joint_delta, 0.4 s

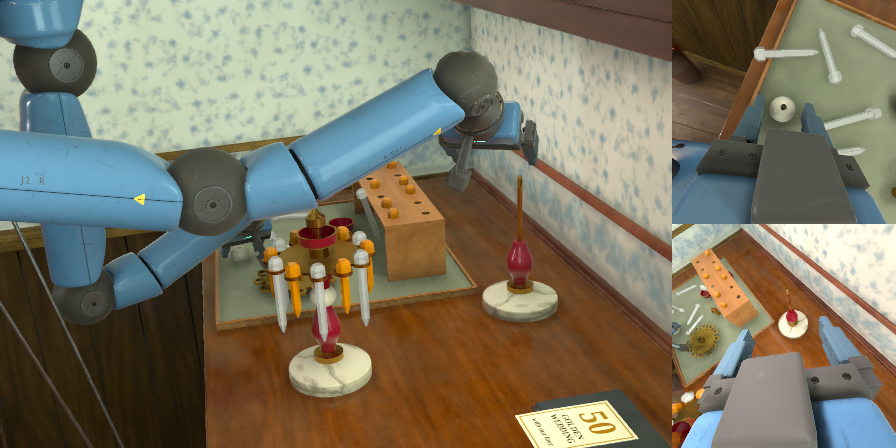R joints -27 67 44 41 -76 -50, 699 256 311, 14 78 -61, 98 -18 0, 94. L joints 44 -11 122 -45 -95 65, 197 552 41, -37 63 -68, 86 50 0, 54. Torso joints 633. Base. Camera 704 -837 637, -20 91 -36, 98 18 -8

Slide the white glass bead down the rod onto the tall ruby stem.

L522500482507528498500 B500500500
